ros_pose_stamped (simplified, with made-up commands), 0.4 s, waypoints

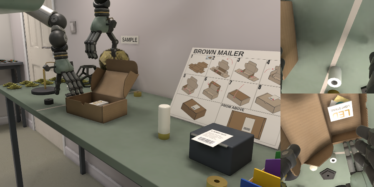R 443 -11 242, 0 0 -100, -97 24 0, 83, tips 0 -51 145, 23 50 147, 0 50 147, -23 49 147. L 390 173 68, 0 -14 -99, 5 99 -14, 126, tips 0 76 145, 23 -76 146, 0 -75 146, -23 -75 146. Base. Camera -326 -730 322, 80 56 -23, 57 -82 0
right_pose: {position: {x: 0.4427, y: -0.0107, z: 0.2416}, orientation: {x: 0.618, y: -0.786, z: 0.000, w: 0.000}}
right_gripper: {position: 0.0831}
right_thumb: {thumb_x: 0.0000, thumb_y: -0.0511, thumb_z: 0.1448}
right_index: {index_x: 0.0230, index_y: 0.0499, index_z: 0.1468}
right_middle: {middle_x: 0.0000, middle_y: 0.0497, middle_z: 0.1468}
right_ring: {ring_x: -0.0230, ring_y: 0.0495, ring_z: 0.1466}
left_pose: {position: {x: 0.3902, y: 0.1733, z: 0.0685}, orientation: {x: 0.026, y: 0.997, z: -0.068, w: 0.001}}
left_gripper: {position: 0.1261}
left_thumb: {thumb_x: 0.0000, thumb_y: 0.0758, thumb_z: 0.1454}
left_index: {index_x: 0.0230, index_y: -0.0756, index_z: 0.1460}
left_middle: {middle_x: 0.0000, middle_y: -0.0755, middle_z: 0.1460}
left_ring: {ring_x: -0.0230, ring_y: -0.0754, ring_z: 0.1463}
base: {forward: 0.0000, left: 0.0000, turn_left: 0.000}

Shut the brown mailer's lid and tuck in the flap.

right_pose: {position: {x: 0.5238, y: -0.0194, z: 0.2212}, orientation: {x: 0.689, y: -0.725, z: 0.003, w: 0.003}}
right_gripper: {position: 0.0840}
right_thumb: {thumb_x: 0.0000, thumb_y: -0.0523, thumb_z: 0.1447}
right_index: {index_x: 0.0230, index_y: 0.0502, index_z: 0.1468}
right_middle: {middle_x: 0.0000, middle_y: 0.0500, middle_z: 0.1468}
right_ring: {ring_x: -0.0230, ring_y: 0.0498, ring_z: 0.1466}
left_pose: {position: {x: 0.3894, y: 0.1722, z: 0.0636}, orientation: {x: 0.026, y: 0.998, z: -0.053, w: 0.000}}
left_index: {index_x: 0.0230, index_y: -0.0729, index_z: 0.1471}
left_middle: {middle_x: 0.0000, middle_y: -0.0723, middle_z: 0.1472}
left_ring: {ring_x: -0.0230, ring_y: -0.0734, ring_z: 0.1473}
base: {forward: 0.0000, left: -0.0002, turn_left: 0.000}
